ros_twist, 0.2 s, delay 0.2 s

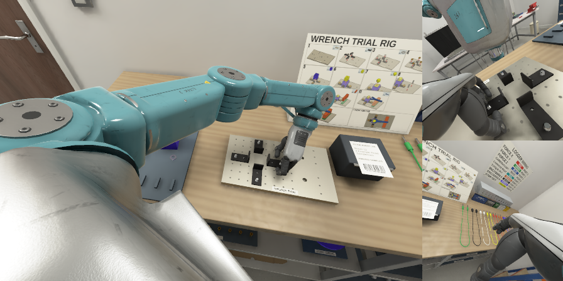R 537 -279 345, 1 1 -100, 100 0 1, 96, tips 15 -12 123, 21 106 124, 4 106 125. L 473 181 15, -15 19 -97, 77 64 0, 23, tips 17 -21 106, 17 -73 108, 6 -44 74. Base. Head 50 50. Camera 105 59 518, 42 49 -76, 76 -65 0

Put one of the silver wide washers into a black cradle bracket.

right_twist: {linear: {x: 0.000, y: 0.000, z: 0.000}, angular: {x: 0.00, y: 0.00, z: 0.00}}
right_gripper: {position: 0.096}
right_thumb: {thumb_x: 0.000, thumb_y: 0.000, thumb_z: 0.000}
right_index: {index_x: 0.000, index_y: 0.000, index_z: 0.000}
right_middle: {middle_x: 0.000, middle_y: 0.000, middle_z: 0.000}
left_twist: {linear: {x: 0.001, y: 0.008, z: 0.153}, angular: {x: 0.00, y: 0.00, z: 0.06}}
left_gripper: {position: 0.023}
left_thumb: {thumb_x: 0.000, thumb_y: 0.000, thumb_z: 0.000}
left_index: {index_x: 0.000, index_y: 0.000, index_z: 0.000}
left_middle: {middle_x: 0.000, middle_y: 0.000, middle_z: 0.000}
cmd_vel: {linear: {x: 0.000, y: 0.000}, angular: {z: 0.00}}
head: {pan: 0.00, tilt: 0.00}
